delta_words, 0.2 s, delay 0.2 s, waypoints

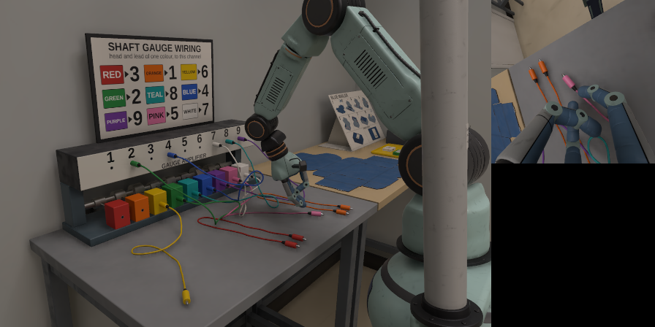R 171 394 1015, 50 86 -2, -86 50 2, 26, tips 0 29 102, 15 9 146, -15 8 146. Base. Camera 1295, 0 27 96, 100 -1 0

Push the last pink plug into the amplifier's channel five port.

R right 3 down 7 tipaway 0 close 1t500500500i500500500m500500500 B499500500
